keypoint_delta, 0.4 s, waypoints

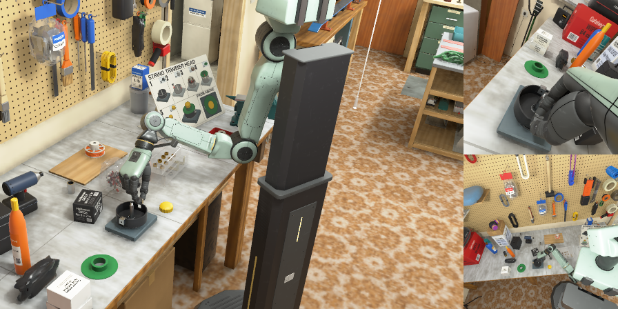R -209 1043 1453, 12 98 -14, -50 -7 -86, 0, tips 19 44 148, 21 72 150, 9 54 76, -13 52 68. Base. Camera 1128, 5 50 86, 100 -10 0

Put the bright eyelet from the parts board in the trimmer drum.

R499506500500499496504500504t502518494i503482494m500500500r500500500 B500500500
